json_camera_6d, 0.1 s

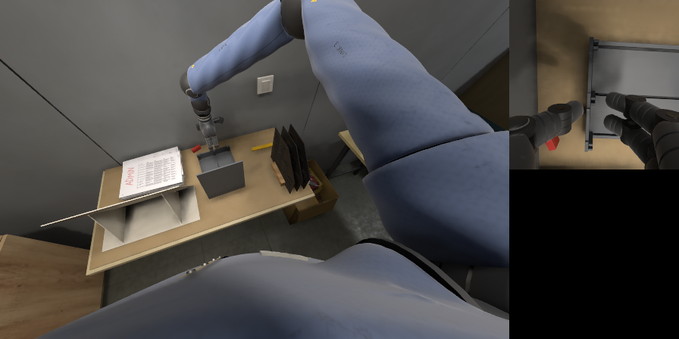R -230 -137 931, -1 56 83, 36 77 -52, 26, tips 0 -25 177, 15 24 178, -15 24 178. Base. Head -5 56. Camera 1729, 0 -55 -83
{"arm": {"position": [-0.230, -0.137, 0.931], "rotation": [0.932, -0.296, 0.208, 0.362, 0.773, -0.520], "gripper": 0.026, "thumb": [0.000, -0.025, 0.177], "index": [0.015, 0.024, 0.178], "middle": [-0.015, 0.024, 0.178]}, "base": [0.000, 0.000, 0.000], "head": [-0.088, 0.979]}

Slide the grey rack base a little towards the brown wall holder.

{"arm": {"position": [-0.232, -0.136, 0.941], "rotation": [0.929, -0.306, 0.209, 0.370, 0.779, -0.506], "gripper": 0.026, "thumb": [0.000, -0.025, 0.177], "index": [0.015, 0.024, 0.179], "middle": [-0.015, 0.024, 0.179]}, "base": [0.000, 0.000, 0.000], "head": [-0.087, 0.979]}
